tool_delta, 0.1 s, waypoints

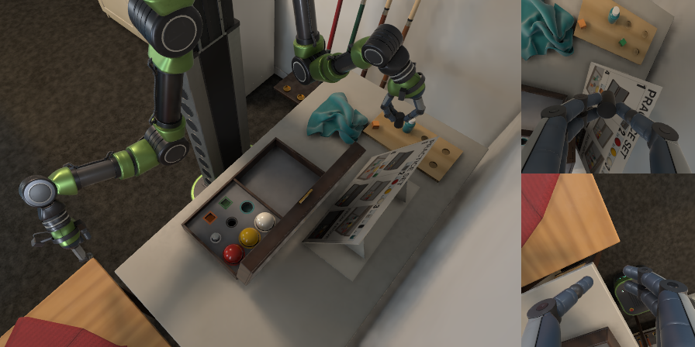R -527 988 342, 0 100 0, -47 0 88, 42, tips 0 -30 145, 12 29 146, -12 29 146. L 372 809 653, 16 98 -7, 87 -18 -46, 17, tips 0 18 145, 12 -17 146, -12 -17 146. Base. Camera 1120, -2 86 50, 100 3 0

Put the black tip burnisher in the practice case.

R500500500500500500499t500499500i500500500m500500500 L460490476500496502486t500493498i500506498m500506498 B500500500
